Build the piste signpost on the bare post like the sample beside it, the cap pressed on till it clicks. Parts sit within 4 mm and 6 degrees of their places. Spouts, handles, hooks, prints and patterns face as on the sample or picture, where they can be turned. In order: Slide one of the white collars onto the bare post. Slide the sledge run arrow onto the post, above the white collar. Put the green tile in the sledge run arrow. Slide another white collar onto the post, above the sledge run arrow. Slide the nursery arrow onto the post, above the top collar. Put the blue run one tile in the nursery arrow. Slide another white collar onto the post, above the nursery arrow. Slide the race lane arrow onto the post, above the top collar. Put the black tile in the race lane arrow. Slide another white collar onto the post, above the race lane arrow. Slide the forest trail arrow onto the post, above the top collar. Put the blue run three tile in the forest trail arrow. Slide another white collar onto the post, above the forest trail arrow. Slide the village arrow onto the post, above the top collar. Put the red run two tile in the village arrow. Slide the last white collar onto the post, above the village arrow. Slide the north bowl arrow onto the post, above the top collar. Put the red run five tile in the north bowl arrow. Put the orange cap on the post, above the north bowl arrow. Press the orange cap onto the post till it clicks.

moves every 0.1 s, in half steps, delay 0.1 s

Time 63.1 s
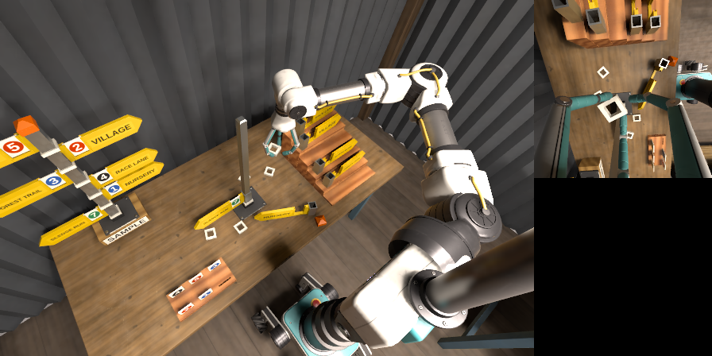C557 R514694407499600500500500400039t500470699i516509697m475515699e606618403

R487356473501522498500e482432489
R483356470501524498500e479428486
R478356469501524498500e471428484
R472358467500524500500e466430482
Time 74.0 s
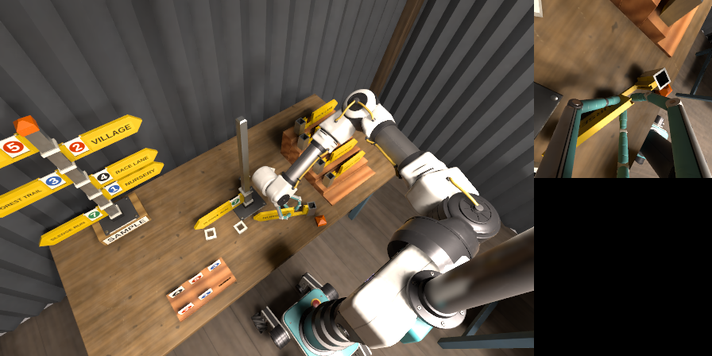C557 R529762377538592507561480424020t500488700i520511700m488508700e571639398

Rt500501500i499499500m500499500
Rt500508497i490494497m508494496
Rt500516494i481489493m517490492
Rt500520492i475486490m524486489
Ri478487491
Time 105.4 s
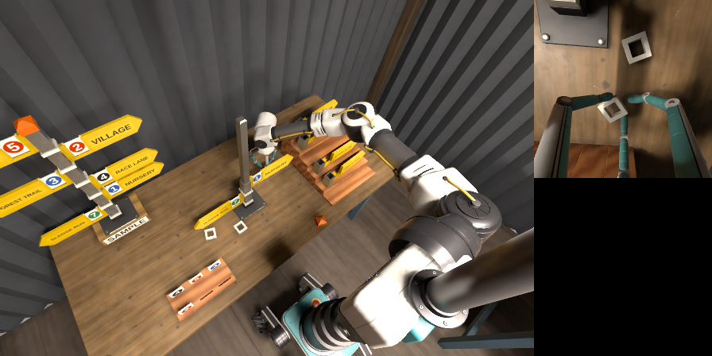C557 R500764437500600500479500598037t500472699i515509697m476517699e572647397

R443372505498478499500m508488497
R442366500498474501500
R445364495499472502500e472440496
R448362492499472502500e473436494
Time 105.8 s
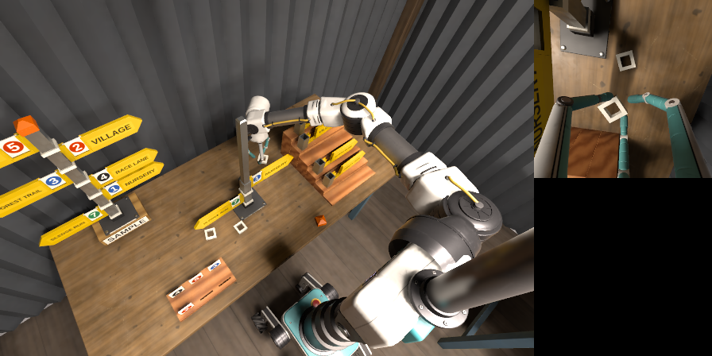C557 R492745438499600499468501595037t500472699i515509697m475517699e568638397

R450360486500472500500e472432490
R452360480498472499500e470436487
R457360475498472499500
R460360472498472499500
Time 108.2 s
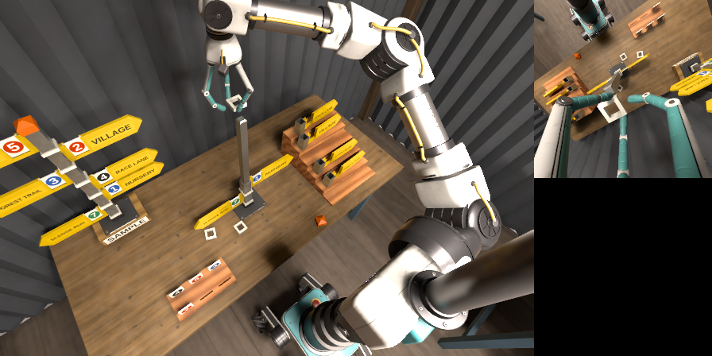C557 R476632391500600501408500540038t500472699i515509697m474516699e565581382

R509514482498498499500
R503508490
hold
hold
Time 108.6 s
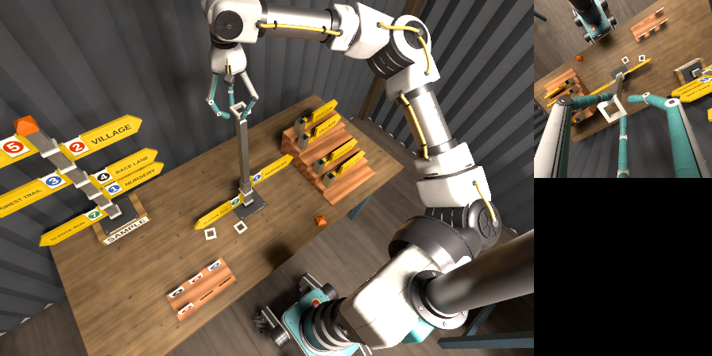C557 R478634388500600500408500539038t500472699i515509697m474516699e567581383

hold
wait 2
R500508494501500498500
R498518491
R498528491
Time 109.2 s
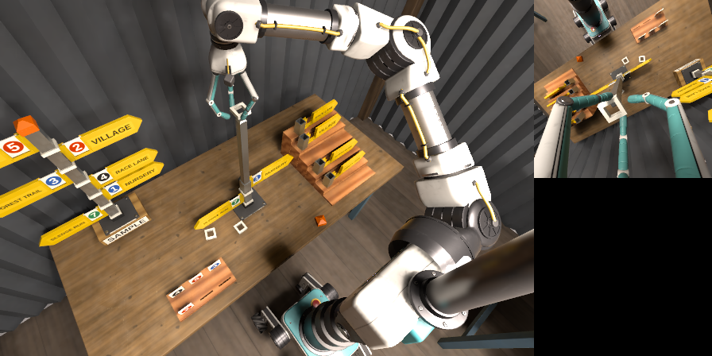C557 R478635388501600500408501539038t500472699i515509697m474516699e567582383

R500534494501500498500
R499536496
R501538496503500497500e500512506
R499546496504500495500e495512505
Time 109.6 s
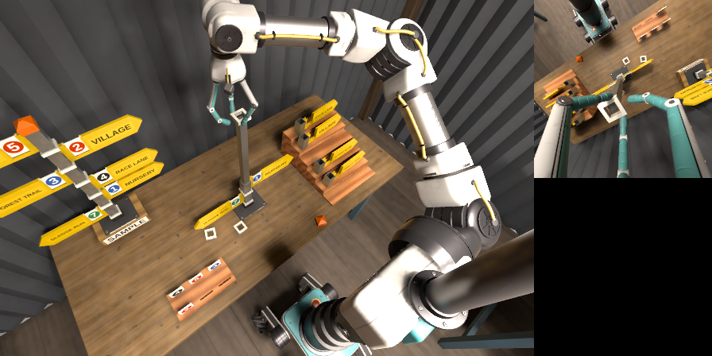C557 R478641388502600500408502539038t500472699i515509697m474516699e567584384

R498560493507500491500
R496582493510500486500
R494606492516500482500
R492622492517500478500e447544496
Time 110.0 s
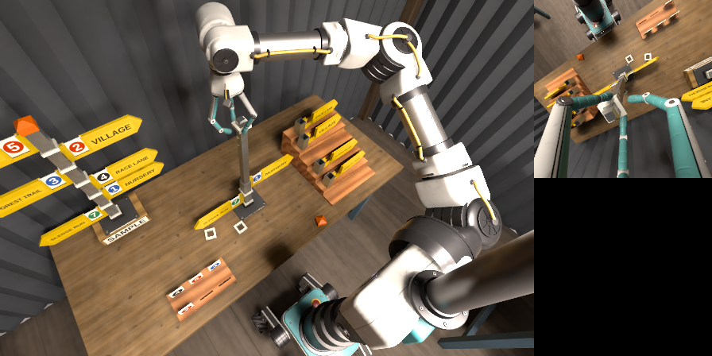C557 R478652388508600505408506539038t500472699i515509697m474516699e563587384

R492632492519500478500e444546493
R494634492513500483500e455550498
R497636495509500490500e467558507
R499636496e479562515
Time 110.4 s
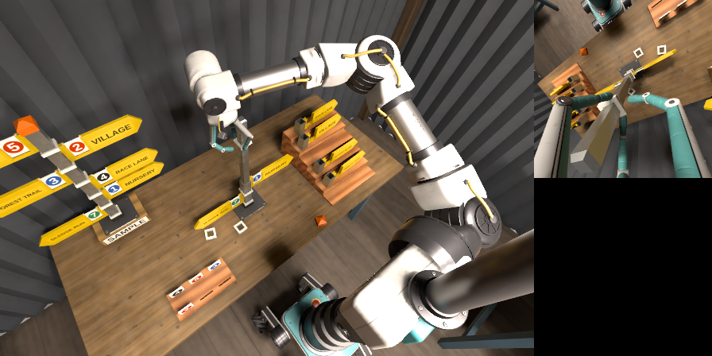C557 R477673388518597513409512540038t500471699i515509697m474515699e556594384

R501638496
R499636496
R499636496
R499636498e487570511
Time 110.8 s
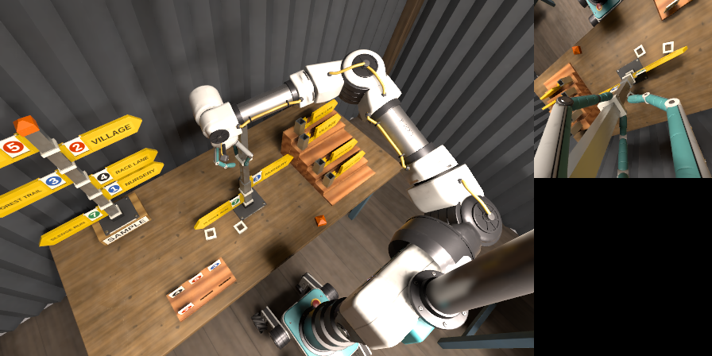C557 R477695388519597513409512540038t500471699i515509697m474515699e553605387

R499634498
R501622496
R501608496
R501584496
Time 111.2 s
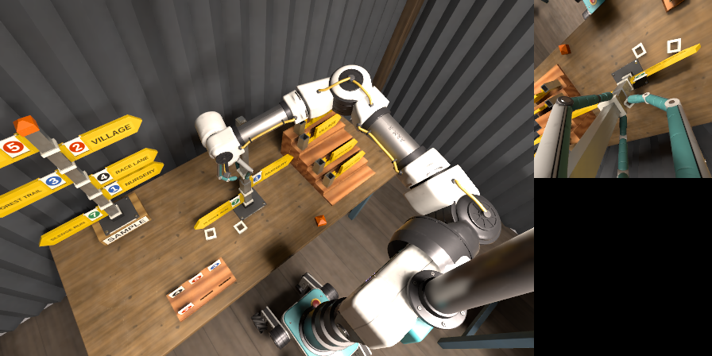C557 R477715388519597513409512540038t500471699i515509697m474516699e551615387

R499566498
R499546498
R499534498
hold
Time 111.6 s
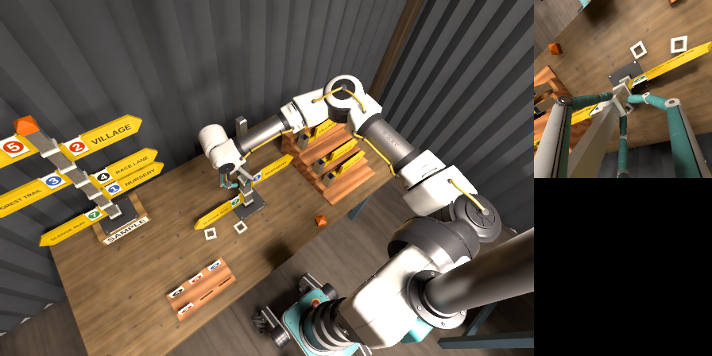C557 R477724388519597513409512540038t500471699i515509697m474515699e550621388

hold
R501502496
hold
hold
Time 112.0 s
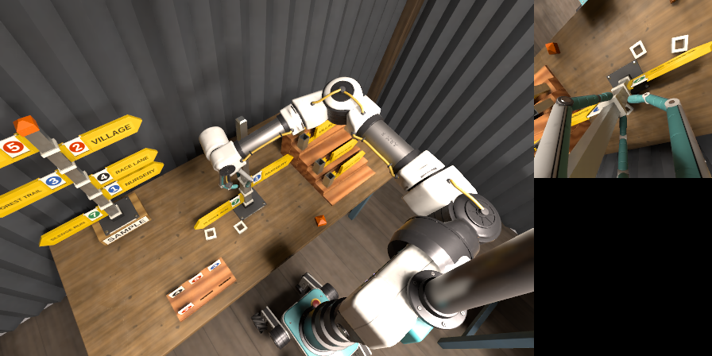C557 R477725388519597513409512540038t500472699i515509697m474516699e550622388

hold
Rt500504499m505494499
Rt500499500m500500501
Ri501501500m499500500
Rt500498500i502501500m499501500
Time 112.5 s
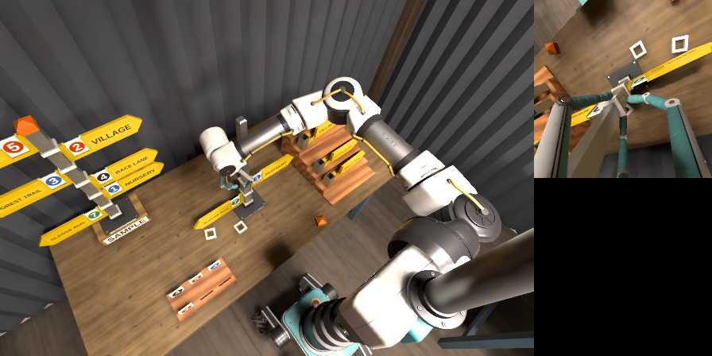C557 R477725388519597513409512540039t500470699i515509697m473516700e550622388

Rt500498500i503502500m498501499
Rt500497500i503502500
Rt500495500i511506501m495503500
Ri512507502m496502500
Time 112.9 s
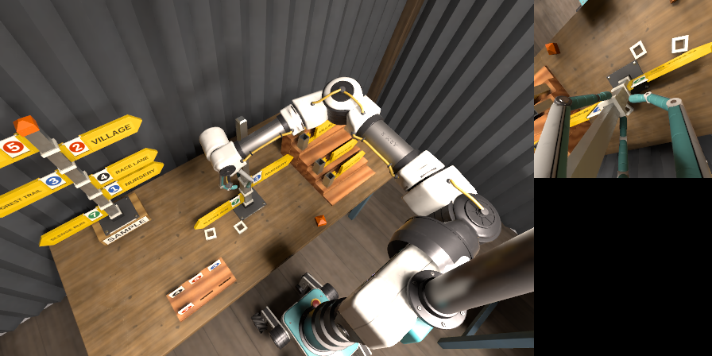C557 R477725387519597513409512540046t500467699i518511697m471518699e550622388

Ri511506502m499500500
hold
hold
R499496498
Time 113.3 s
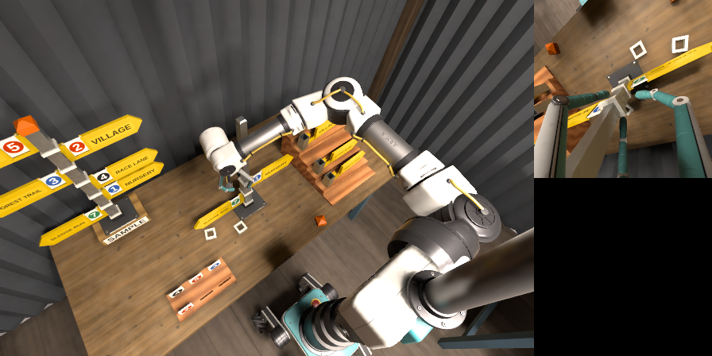C557 R477725387519597513409512540058t500464699i530518699m469518699e550622388

R499488498
R499476498e499486498
R495460495e499474496
R489448489502500501500
R474436474
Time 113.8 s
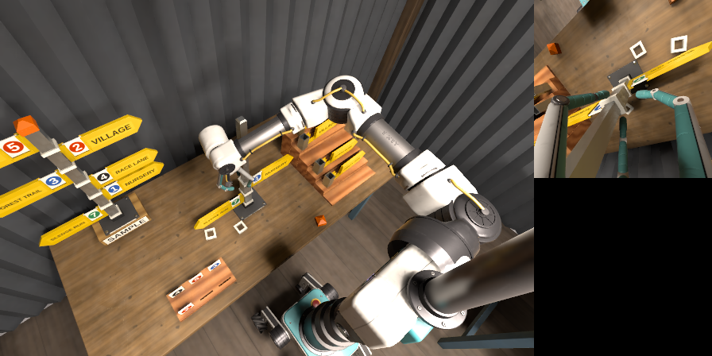C557 R477722387519597513409512540058t500464699i530518699m469518699e550619387

R456422456503500503500
R443412436503498503500t500505500i496497500m505497500
R437406420505498505500t500510500i492495500m509495500
R446408410t500504499i495497499m505497499e459450455
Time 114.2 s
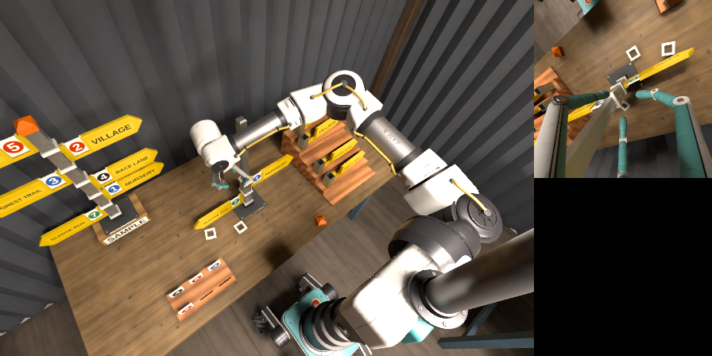C557 R471710381517597515409510540053t500467699i528516699m471517699e545613383

R464418405503498505500t500501500i499500500m501499500
R496434410503498503500t500503500i498499500m502498500
R532456422503498503500t500505500i495497500m505497500
R571480447503500503500t500501500i499500500m501500500
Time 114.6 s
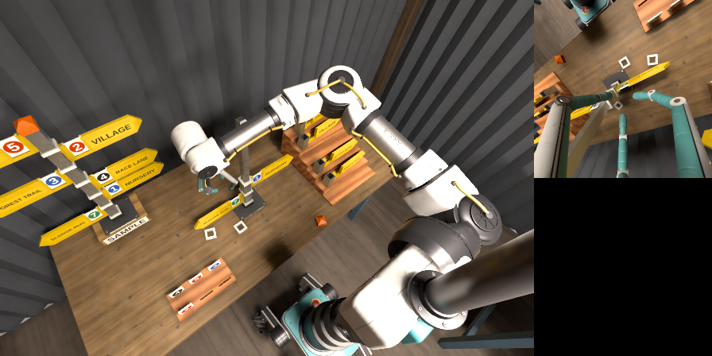C557 R465698367515597517408507539042t500473699i524514699m476514699e542605378

R605500473503500505500t500501500i499499500m501499500
R627516498501498504500i501500501m500500501e599482561
R638524520501498504500e615488565
R639530537499498504500e623496564
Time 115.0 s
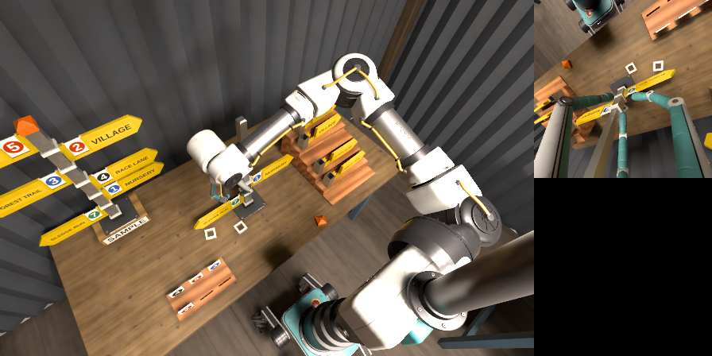C557 R481698364512597519408504538038t500475699i522513699m478513700e556601387

R635532551499498504500e632506562
R632532564499498504500e636510555
R625530573499498504500
R621528580499498504500
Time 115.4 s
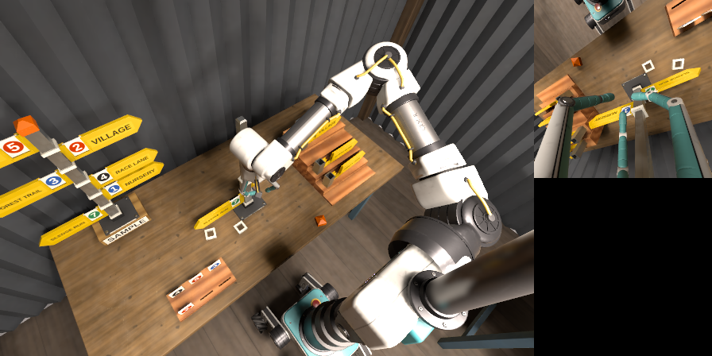C557 R502703372509598519407501537038t500475699i522512700m478512700e577602396

R617528587499500504500
R613526592497500503500
R607522599497498503500e652526514
R602520603497498503500e648524504
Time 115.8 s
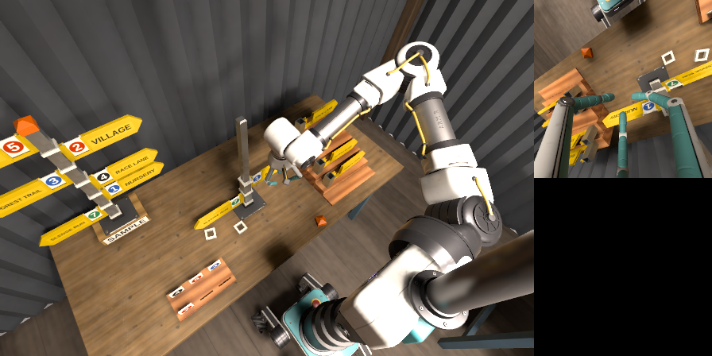C557 R520708386506598517407500537038t500475699i522512700m478512700e600607400

R598516611496498505500e637528495
R592514615495498505500e630528489
R587510620495498505500
R583508625495498505500
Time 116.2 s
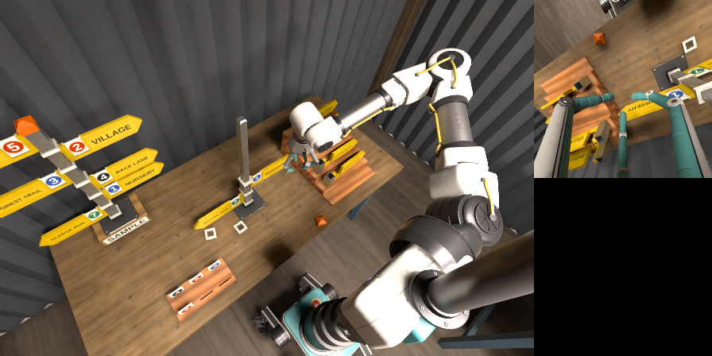C557 R535711403503599514406498535038t500475699i522512700m478512700e621610399

R576502627495500505500
R571500632493500504500
R566498635493500504500e545514488
R559494637493498504500e523508494
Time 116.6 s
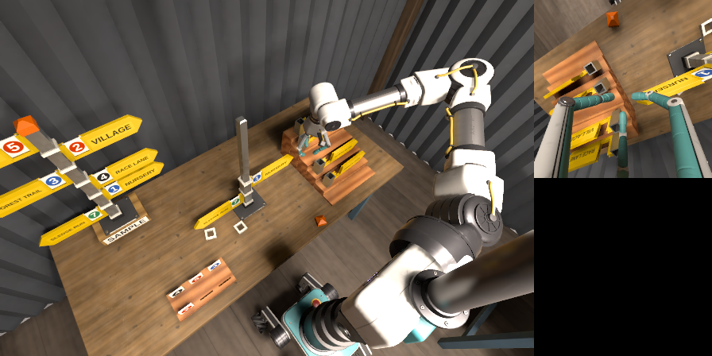C557 R547712424501599510406497535038t500475699i522512700m478512700e633614397

R552490639493498504500
R545486642491498504500
R538486644490498506500
R532484644490498506500
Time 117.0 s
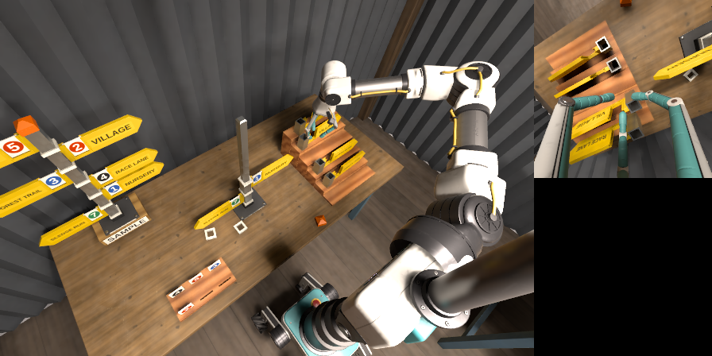C557 R555711446498600505406497534038t500475699i522512700m478512700e632615397

R526484644490500506500
R516484633491500504500e402516524
R508488619493500504500
R503496592495500503500
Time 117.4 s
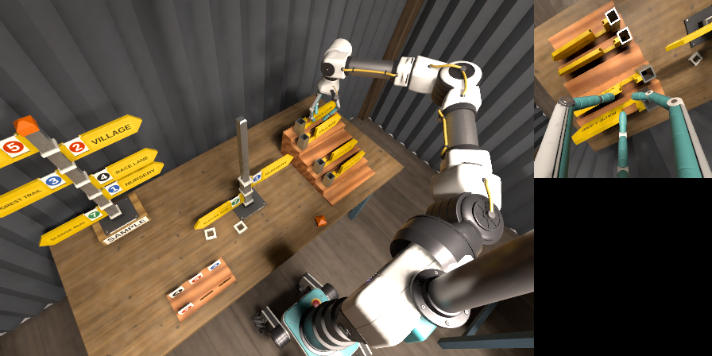C557 R559709468495600498406496534038t500475699i522512700m478512700e619617401

R499504562
R500508535500500500500
R500504515500500500500
hold
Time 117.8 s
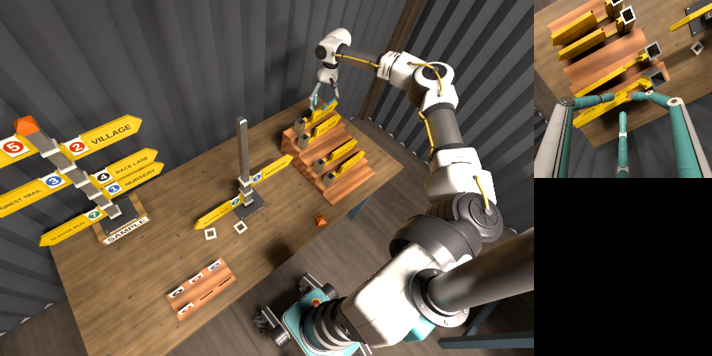C557 R559710478494600496406496534038t500475699i522512700m478512700e610620403

hold
hold
hold
hold
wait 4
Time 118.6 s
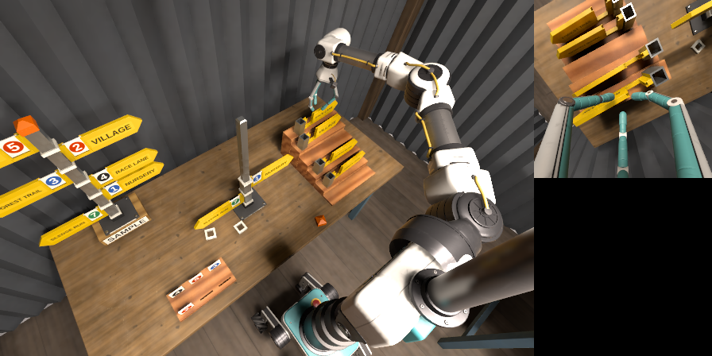C557 R559710479494600496406496534038t500475699i522512700m478512700e609621403

hold
R500510494
R502526494
R502544494
R501550496t500502501i497499500m504498500
R499546496t500504501i495498500m505497500
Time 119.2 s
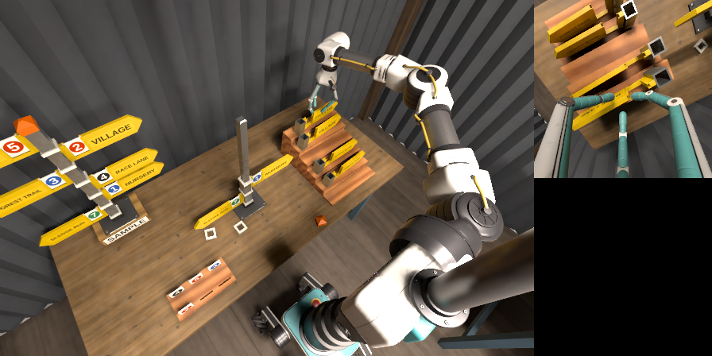C557 R559716479494600496406496534037t500475699i522512700m479512700e609623403

R500536494t500505500i495497500m505497500e485520502
R500522494t500506500i499500500m505497500
R501510496t500506500m505497500
Rt500506500m505497500
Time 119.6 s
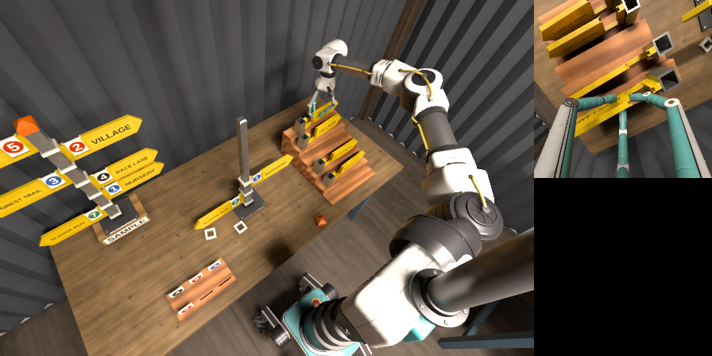C557 R559721478494600496406496534024t500482700i519511700m486508700e608625403

Rt500506500m505497500
Rt500506500m505497500
Rt500506500m501499500
Rt500505498i493496498m507496497
Rt500511495i484490495m516490493
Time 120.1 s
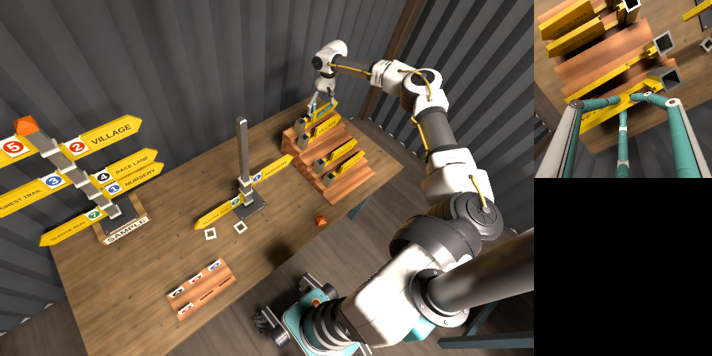C557 R559721478494600496406496534018t500489700i519512700m489507700e608625403

Rt500515493i478487492m523485489
Rt500513495i484490494m518488492
Ri485492494
hold
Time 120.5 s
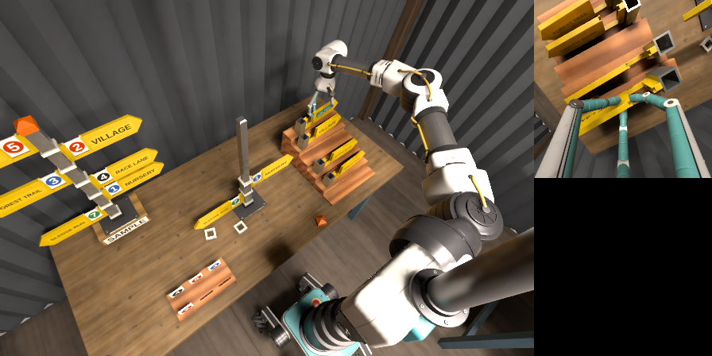C557 R559721478494600496406496534015t500489699i516510699m491506700e608625403

Rm517488491
hold
hold
R499480496m517487492
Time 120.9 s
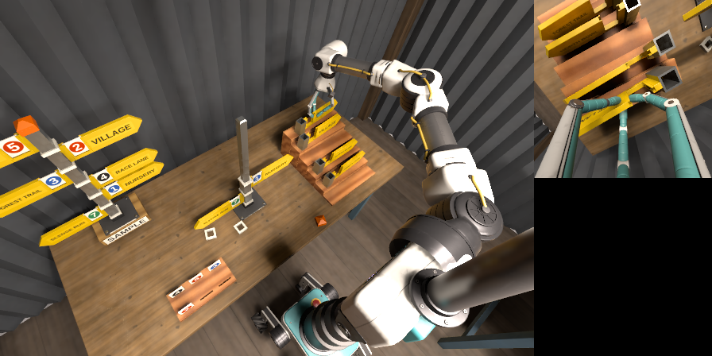C557 R559721479494600496406496534015t500489699i516510699m491506699e608625403

R499462496
R498440493
R495422488
R483404472t500513495i483492494m518486492e514456496
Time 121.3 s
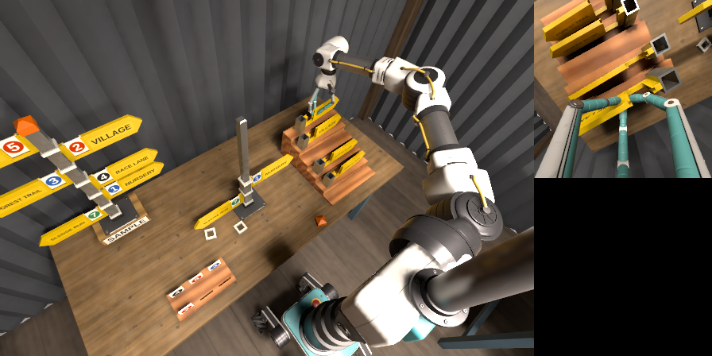C557 R559715478494600496406496534015t500489699i516510699m490506699e610622403

R470388458t500515494i481491493m520484490e519446491
R455382439t500517493i479489491m522483488e522440488
R448380427500502500500t500518493i478488491m524483488e522442488
R439384421i479487491e514444487
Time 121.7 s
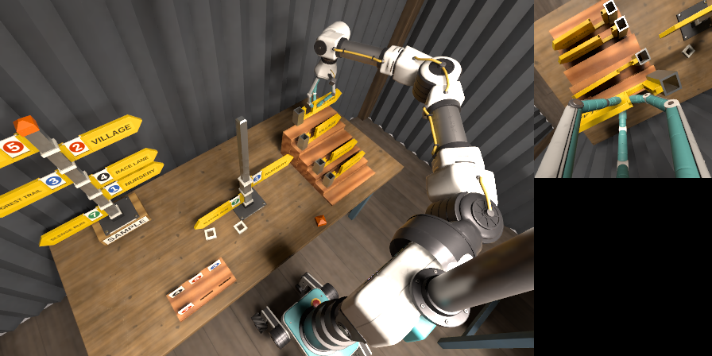C557 R553698471494600496406496534014t500490699i515511699m490505699e614613401

R438386418i480487492e508448488
R436388416e499446487
R435390413498502499500
R433392413
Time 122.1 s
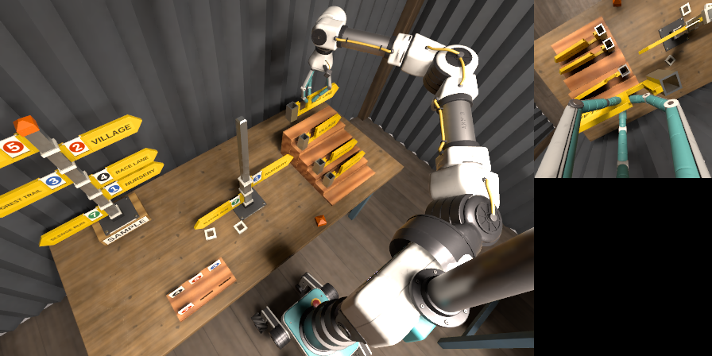C557 R543681459494600497406496535014t500490699i515510699m490505699e616604399

R433392413
R433392413500502500500
R433392413e473446484
R433392413500502500500
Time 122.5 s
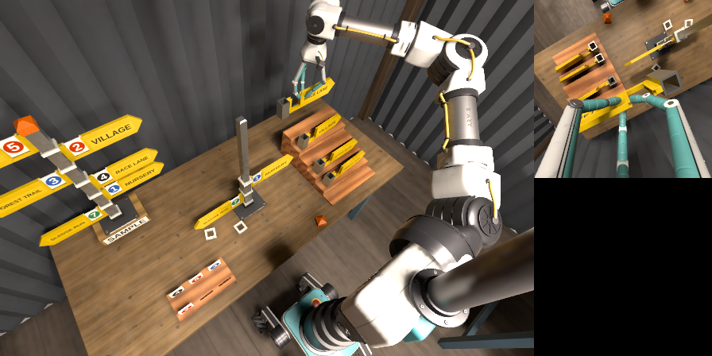C557 R533665446494600496407496536014t500490699i515510699m490505699e613596397

R433392413
R433394413499502498500
R434394411
R433394413500502500500t499517493i481486492m525483487e451446476
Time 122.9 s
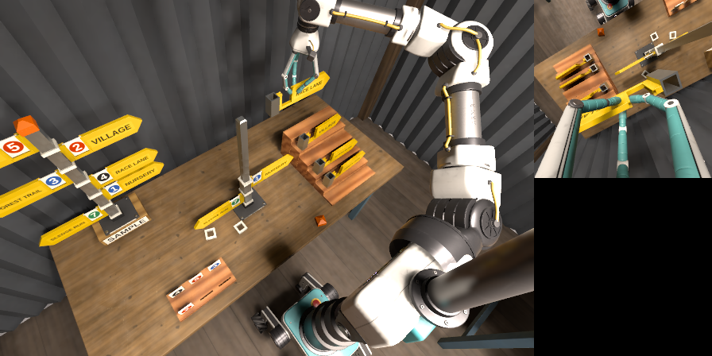C557 R522648433495600496407497537014t500490699i515510699m490505699e607587393

R434394411500502500500e450444471
R434394411e447444468
R432398410500502500500e443448467
R433404413e441452465
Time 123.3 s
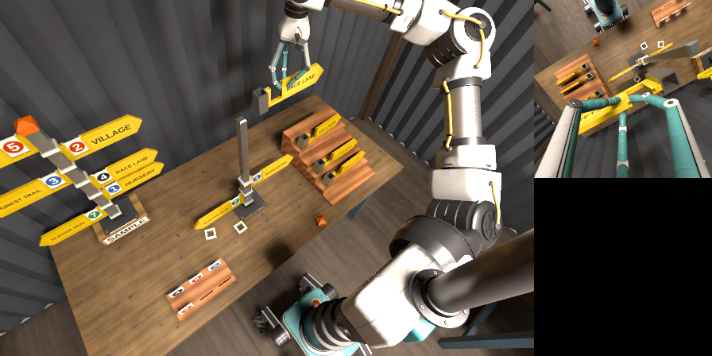C557 R512633420495600497408497538014t500489698i515509699m490505699e599578388

R436416418500502500500e443458465
R444436426
R455458439
R469484456t499518493i481488492m524482487
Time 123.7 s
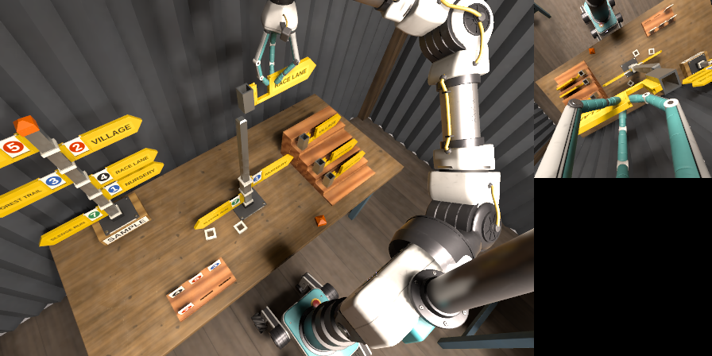C557 R503622408496600497408497539014t500489698i515509699m490505699e591572383

R483502472
R492508485
hold
hold
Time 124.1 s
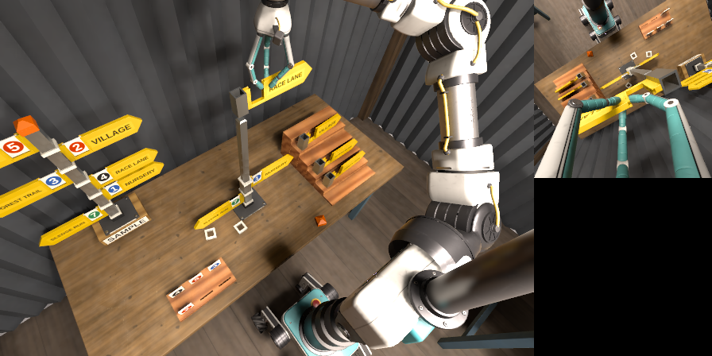C557 R500622405496600497408497539014t500489698i515510699m490505699e589572383

Rt499518493
Rt499518493
Rt499518493
Rt499518493i482488493
Rt499518493
Rt499518493
Rt499518494
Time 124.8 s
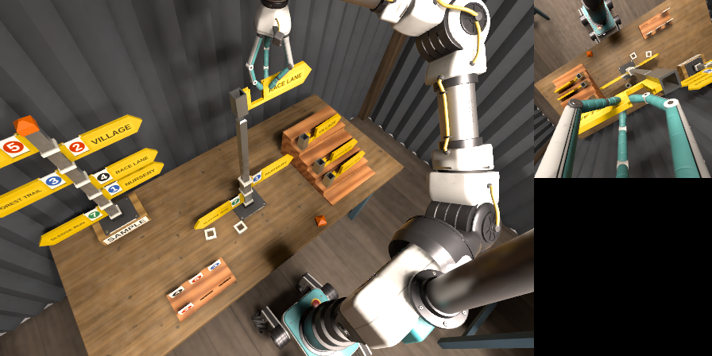C557 R500623405495600497408497539014t500489698i515510699m490505699e589572383

Rt499518494
Rt499518493i483488493
Rt499519493m525482487
R499502496502498501500t498519493
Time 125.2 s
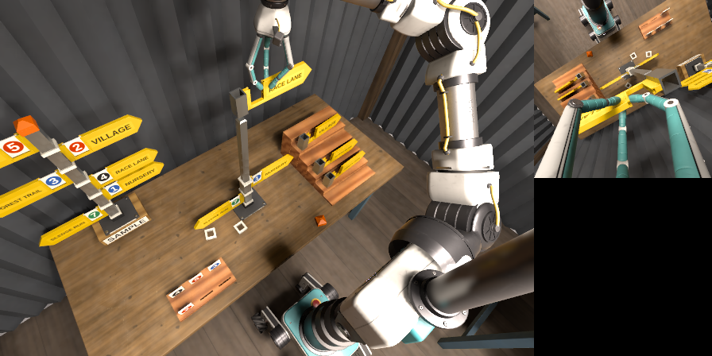C557 R500623405495600497408497539014t500489699i515509699m490505699e589572383

R499508496504494501500t498518493
R501516496505494504500t498518493i483489493m524482487
R501524496503494503500t498518493
R501530496t498518493
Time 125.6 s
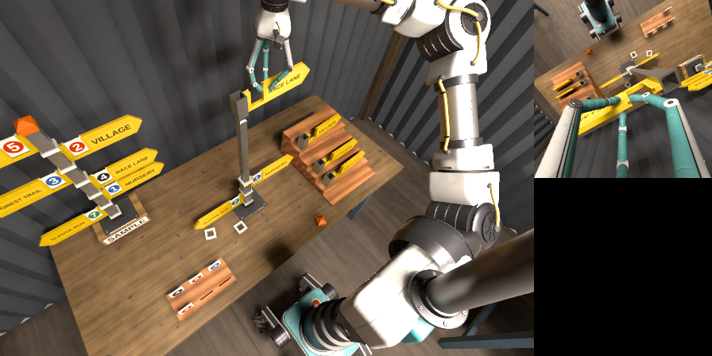C557 R500625405494600499407495536014t500489699i516509699m490505699e591572384

R499534496502498501500t498518493e510510509
R499538496t498518493
R501544496t498518493
R503564497t498518493
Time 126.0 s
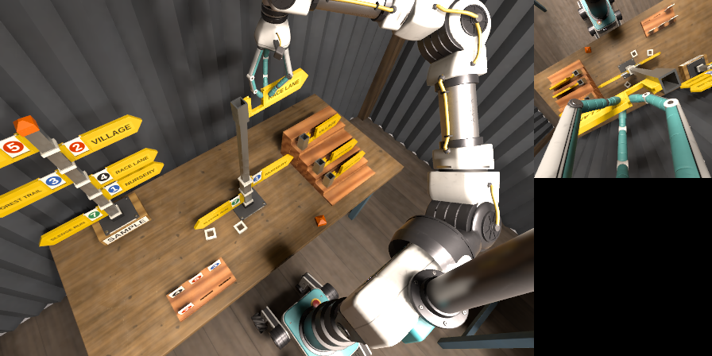C557 R500631405494600499407495536014t500489699i516509699m490505699e593574385

R502586499t498518493
R501610498t498518493e515540527
R501622498t498518493e513544529
R501632496t498518493e511546528
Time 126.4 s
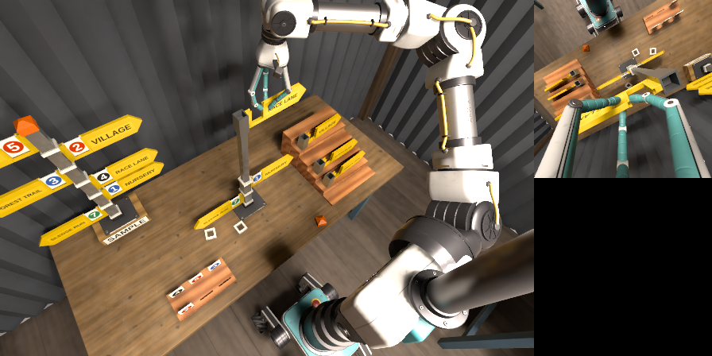C557 R501647406494600499407495536014t500489699i515509699m490505699e595579389

R501636496t498518493e506550529
R501638496t498518493
R499636496t498518493i484489494
R499638496t498519493m524481487
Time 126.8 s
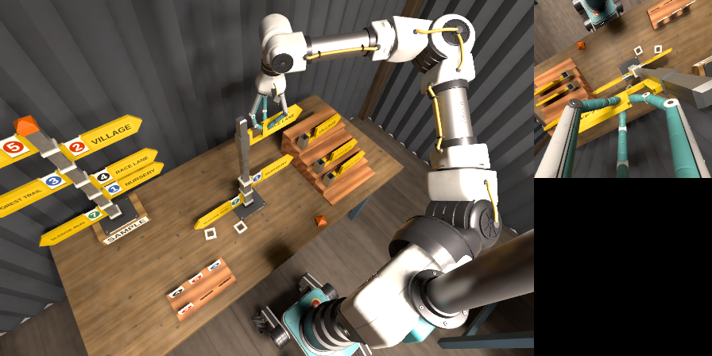C557 R501668406494600499407495536014t500489699i515509699m490505699e595587393

R499636496t498518494e493558525
R501638496t498518493m523482487e490556522
R501634496t498518493e486558521
R501624496t498519493m524481487e486556519
